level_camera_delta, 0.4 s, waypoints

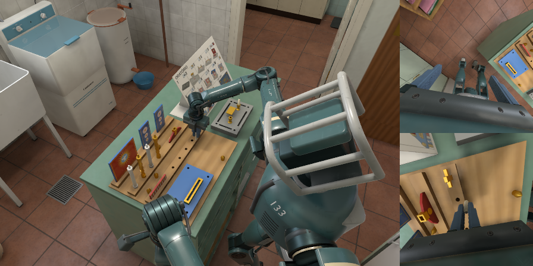R -23 1017 898, 0 100 0, 89 1 -47, 10. L -73 708 243, 0 100 0, -5 0 100, 110. Base. Camera 1108, -1 75 66, 100 1 0

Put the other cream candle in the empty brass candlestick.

R626468601500501500490 L500500500500500500500 B500500500
